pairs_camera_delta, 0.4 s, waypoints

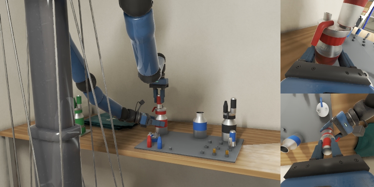R 105 38 1582, 3 99 17, -91 -4 41, 27. L 118 161 1618, 97 21 14, 11 16 -98, 71. Base. Camera 1338, -3 -99 -16

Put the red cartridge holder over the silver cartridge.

R: position x=+0 y=+1 z=+0 rotation rx=+1.4 ry=+54.8 rz=+9.3 grip=-10 | L: position x=+0 y=+0 z=+0 rotation rx=+0.0 ry=+0.0 rz=+0.2 grip=-11 | base forward=+0 left=+0 turn_left=+0.0
